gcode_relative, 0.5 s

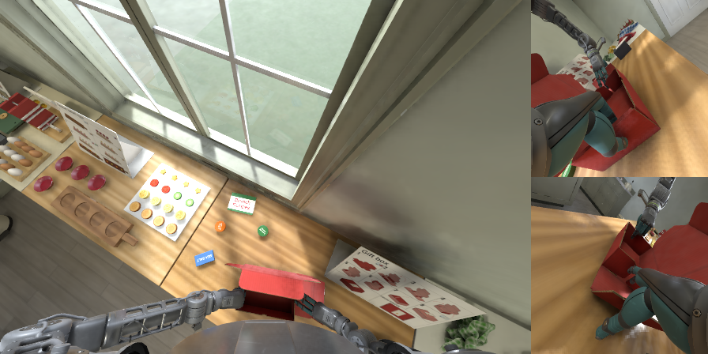R -24 -228 32, 19 -7 -98, 32 95 0, 96, tips 29 7 127, 26 143 97, 4 136 116, -18 145 97. L 28 112 51, 19 -16 -97, 14 98 -13, 0, tips 15 -33 123, 17 -52 125, 7 -45 63, -10 -43 55. Base. Head 0 69. Camera 216 0 962, 36 0 -93, 0 -100 0

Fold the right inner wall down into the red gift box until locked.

T1 G91 G1 X2.4 Y17.6 Z18.2 A-9.5 B2.8 C-0.5 S95.6
T1 M100 (thumb) 3.9 -2.1 -0.8
T1 M100 (index) 1.1 -0.2 0.6
T1 M100 (ring) 0.6 0.0 -1.2
T2 G91 G1 X0.0 Y0.0 Z0.0 A0.0 B0.0 C0.0 S0.0
